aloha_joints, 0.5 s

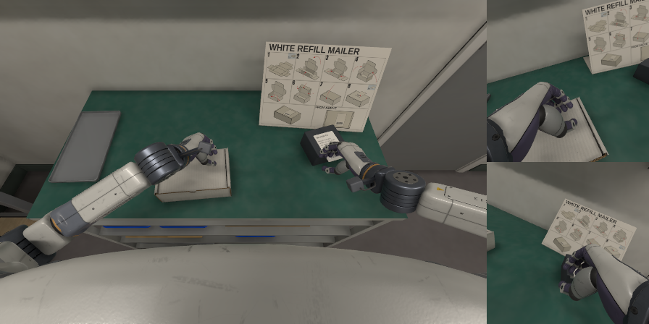R joints 15 78 -59 126 -19 -28 108, 441 -248 928, 29 36 -89, 94 5 33, 25, tips 15 27 124, 21 66 125, 4 67 125, -13 68 121, -27 69 109. L joints 17 42 -46 127 15 -66 74, 455 95 931, 7 -42 -91, -100 -9 -3, 23, tips 15 -28 124, 21 -66 126, 4 -66 126, -12 -67 122, -27 -68 109. Torso joints 790. Base. Head 0 60. Camera 117 0 1484, 50 0 -87, 0 -100 0
[0.291, 0.729, -0.801, 2.212, 0.269, -1.146, 1.295, 0.24, 0.015, -0.028, 0.124, 0.021, -0.066, 0.126, 0.004, -0.066, 0.126, -0.012, -0.067, 0.122, -0.027, -0.068, 0.109, 0.266, 1.360, -1.023, 2.200, -0.323, -0.485, 1.880, 0.26, 0.015, 0.027, 0.124, 0.021, 0.066, 0.125, 0.004, 0.067, 0.125, -0.013, 0.068, 0.121, -0.027, 0.069, 0.109, 0.790, 0.000, 0.000, 0.000, 0.001, 1.046]

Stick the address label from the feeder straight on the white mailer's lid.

[0.291, 0.729, -0.801, 2.212, 0.268, -1.147, 1.295, 0.24, 0.015, -0.028, 0.124, 0.021, -0.066, 0.126, 0.004, -0.066, 0.126, -0.012, -0.067, 0.122, -0.027, -0.069, 0.109, -0.079, 1.441, -0.887, 2.094, -1.309, -0.652, 2.511, 0.26, 0.015, 0.027, 0.124, 0.021, 0.066, 0.125, 0.004, 0.066, 0.125, -0.013, 0.068, 0.121, -0.027, 0.069, 0.109, 0.790, 0.000, 0.000, 0.000, 0.001, 1.046]
